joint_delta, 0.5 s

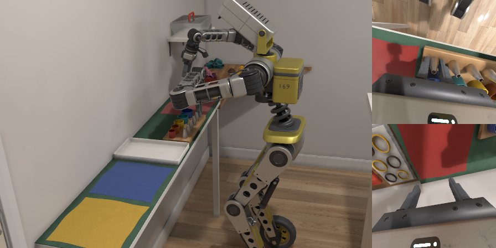R joints 101 45 -88 99 -93 88 -131, 504 -189 182, 26 2 -96, -10 100 0, 71. L joints 76 18 -84 107 77 -95 93, 360 10 39, 0 0 -100, -9 100 0, 23. Torso joints 384. Base. Camera -356 1864 856, 36 -84 -40, -93 -37 -4

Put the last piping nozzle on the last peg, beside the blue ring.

L498500498500498502500510
